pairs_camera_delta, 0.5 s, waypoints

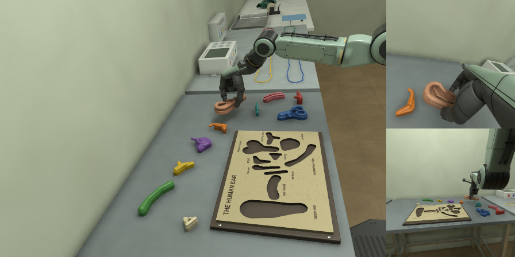R 144 -108 1151, -2 90 43, -60 -36 72, 28, tips 20 23 148, 19 87 150, 8 52 77, -13 50 69. Camera 583, -14 -85 -50

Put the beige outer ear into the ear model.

position x=+11 y=+74 z=-129 rotation rx=+1.6 ry=+11.9 rz=+7.0 grip=-14 thumb thumb_x=+1 thumb_y=+18 thumb_z=-4 index index_x=+2 index_y=-17 index_z=-4 middle middle_x=+0 middle_y=+2 middle_z=-2 ring ring_x=+0 ring_y=+1 ring_z=-2
